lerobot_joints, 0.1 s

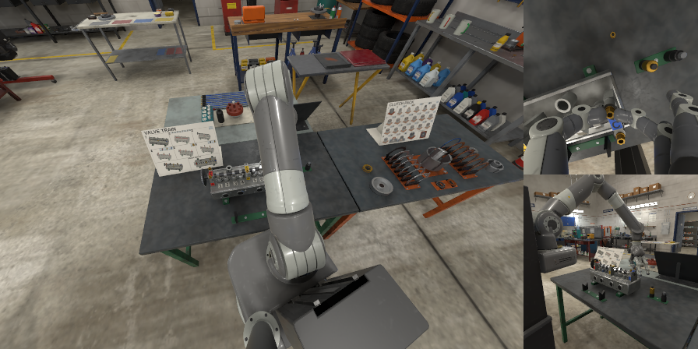R joints 9 44 -25 102 15 47 67, 547 -264 188, 0 0 -100, -61 -79 0, 10, tips 0 -19 158, 30 101 174, 0 14 160, -30 101 173. Torso joints 901. Base. Head -26 55. Camera 5 125 960, 52 -26 -82, -44 -90 0
{"j1.pos": 9.3, "j2.pos": 44.0, "j3.pos": -25.0, "j4.pos": 101.6, "j5.pos": 14.8, "j6.pos": 47.0, "j7.pos": 66.6, "grip.pos": 6, "thumb_x.pos": 0.0, "thumb_y.pos": -18.6, "thumb_z.pos": 157.6, "index_x.pos": 30.3, "index_y.pos": 100.6, "index_z.pos": 173.7, "middle_x.pos": 0.0, "middle_y.pos": 14.3, "middle_z.pos": 160.1, "ring_x.pos": -30.3, "ring_y.pos": 101.0, "ring_z.pos": 173.4, "t1.pos": 901.3, "forward.pos": 0.0, "left.pos": 0.0, "turn_left.pos": 0.0, "pan.pos": -26.3, "tilt.pos": 54.9}

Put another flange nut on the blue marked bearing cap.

{"j1.pos": 9.2, "j2.pos": 44.0, "j3.pos": -25.0, "j4.pos": 101.5, "j5.pos": 14.9, "j6.pos": 47.0, "j7.pos": 66.8, "grip.pos": 0, "thumb_x.pos": 0.0, "thumb_y.pos": -16.6, "thumb_z.pos": 156.4, "index_x.pos": 30.3, "index_y.pos": 100.8, "index_z.pos": 173.6, "middle_x.pos": 0.0, "middle_y.pos": 9.9, "middle_z.pos": 157.7, "ring_x.pos": -30.3, "ring_y.pos": 101.2, "ring_z.pos": 173.4, "t1.pos": 901.3, "forward.pos": 0.0, "left.pos": 0.0, "turn_left.pos": 0.0, "pan.pos": -26.2, "tilt.pos": 54.9}
